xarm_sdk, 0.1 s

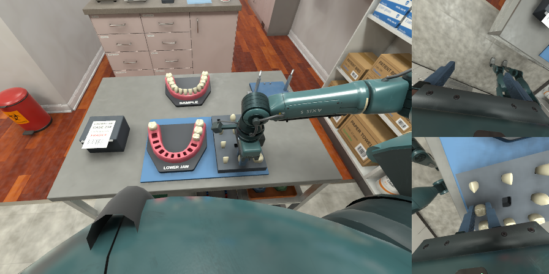R 356 -237 906, 0 0 -100, 96 -26 0, 23. L 366 443 1153, 0 0 -100, 0 -100 0, 110. Base. Head -20 52. Camera 100 -25 1408, 58 -21 -79, -34 -94 0
right.set_servo_cartesian([355.7, -236.7, 906.3, -180.0, 0.0, 74.7])
right.set_gripper_position(181)
left.set_servo_cartesian([365.6, 442.9, 1153.2, -180.0, -0.1, 0.1])
left.set_gripper_position(850)
base.move(0.0, 0.0, 0.0)
head.move(-19.7, 51.7)

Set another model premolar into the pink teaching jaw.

right.set_servo_cartesian([355.7, -236.7, 913.3, -180.0, 0.0, 74.6])
right.set_gripper_position(3)
base.move(0.0, -0.1, 0.0)
